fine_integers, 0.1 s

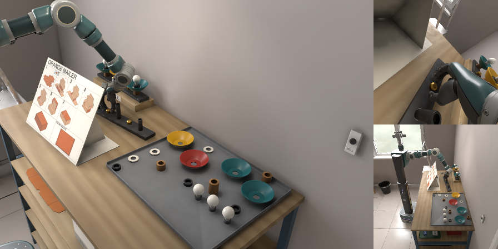R 127 -638 39, 0 0 -100, 88 47 0, 29, tips 15 24 124, 23 69 125, 7 69 125, -10 40 63, -22 39 59. Base. Camera -1231 -330 787, 76 -40 -52, -45 -89 3
12704,-63818,3878,16140,26948,36,2942,1500,2442,12421,2333,6875,12503,661,6892,12502,-1009,4028,6344,-2173,3938,5863,0,0,0

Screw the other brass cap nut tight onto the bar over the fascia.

12771,-63734,3799,11291,29332,59,2922,1534,2454,12421,2330,6883,12501,658,6900,12499,-1009,4028,6545,-2149,3944,5925,1,-1,-1
